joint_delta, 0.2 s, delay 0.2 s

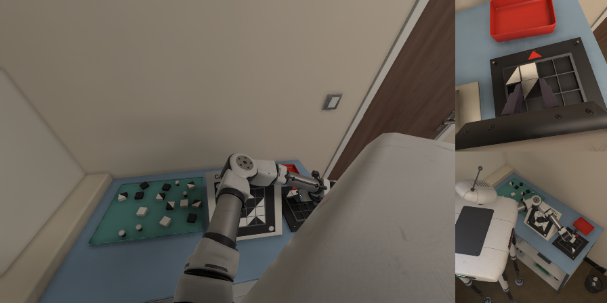R joints 48 93 110 86 -63 -77 -108, 356 -630 50, 44 -29 -85, -56 -83 0, 35. Torso joints 670. Base. Head -40 37. Camera 236 -57 676, 61 -52 -60, -65 -76 0

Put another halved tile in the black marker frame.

R503488505494511505496466
